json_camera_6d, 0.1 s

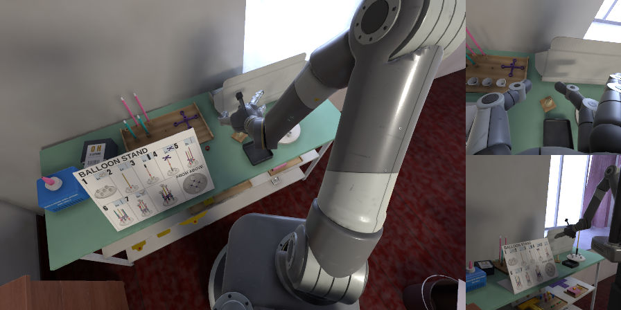R 5 -172 884, -32 -41 85, 90 -40 16, 44, tips 0 -35 176, 30 122 160, 0 33 178, -30 122 160. Camera 938, 0 -49 -87
{"arm": {"position": [0.005, -0.172, 0.884], "rotation": [-0.276, -0.823, -0.496, 0.905, -0.397, 0.156], "gripper": 0.044, "thumb": [0.000, -0.035, 0.176], "index": [0.030, 0.122, 0.160], "middle": [0.000, 0.033, 0.178], "ring": [-0.030, 0.122, 0.160]}}

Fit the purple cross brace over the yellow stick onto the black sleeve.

{"arm": {"position": [-0.046, -0.188, 0.877], "rotation": [-0.293, -0.819, -0.494, 0.889, -0.423, 0.174], "gripper": 0.044, "thumb": [0.000, -0.035, 0.175], "index": [0.030, 0.126, 0.156], "middle": [0.000, 0.032, 0.178], "ring": [-0.030, 0.126, 0.156]}}
